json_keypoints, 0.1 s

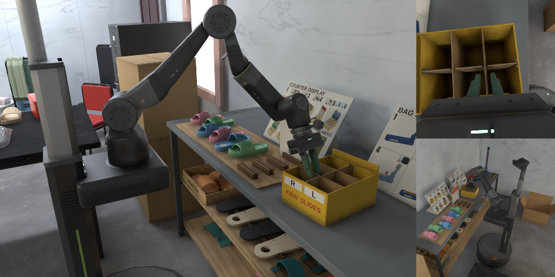R 582 -366 110, 6 -45 -89, -99 -12 0, 22. Base. Camera -128 -1173 621, 37 86 -35, 91 -40 -4
{"arm": {"points": [574.7, -312.6, 217.0, 602.6, -363.9, 110.1, 560.8, -369.0, 110.0]}, "base": [0.0, 0.0, 0.000]}

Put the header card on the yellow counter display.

{"arm": {"points": [574.0, -300.6, 256.2, 601.7, -352.3, 149.4, 560.0, -357.5, 149.4]}, "base": [0.0, 0.1, 0.000]}
